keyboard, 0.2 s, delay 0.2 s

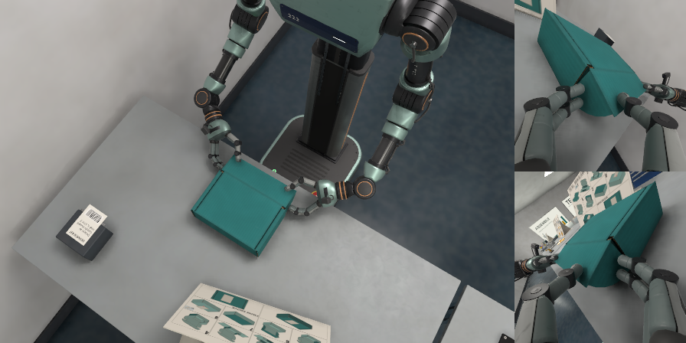R -138 1332 593, 34 23 -91, -82 55 -17, 49, tips 0 -34 146, 12 33 146, -12 32 147. L 66 1333 459, -97 24 -6, -19 -55 81, 48, tips 0 33 145, 12 -30 146, -12 -33 146. Base. Camera 1390, -3 92 38, 100 3 0

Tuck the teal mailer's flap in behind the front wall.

R> d2 f1 s2 x1 middle 0 1 0 L> a2 f1 w2 x18 thumb 0 2 0 index 0 -1 0
